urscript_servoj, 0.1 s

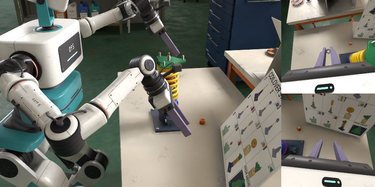R joints 74 41 -64 106 -123 87 50, 582 -169 123, 54 8 -84, 13 -99 -1, 48. L joints 104 48 -78 115 -107 100 76, 522 227 244, 56 13 -82, 23 -97 0, 18. Torso joints 203. Base. Camera 574 -985 670, -15 87 -46, 99 16 -2
servoj([1.2945, 0.7134, -1.1143, 1.8544, -2.1522, 1.5224, 0.8794]) # right
rq_move(160) # right
servoj([1.8237, 0.8333, -1.3655, 2.0039, -1.8596, 1.7384, 1.3235]) # left
rq_move(219) # left
set_torso([0.203])
set_base([0.000, 0.000, 0.0000])

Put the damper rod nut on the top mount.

servoj([1.2935, 0.7156, -1.1133, 1.8558, -2.1511, 1.5208, 0.8787]) # right
servoj([1.9399, 0.7073, -1.3644, 1.9587, -1.7548, 1.7880, 1.3700]) # left
rq_move(235) # left
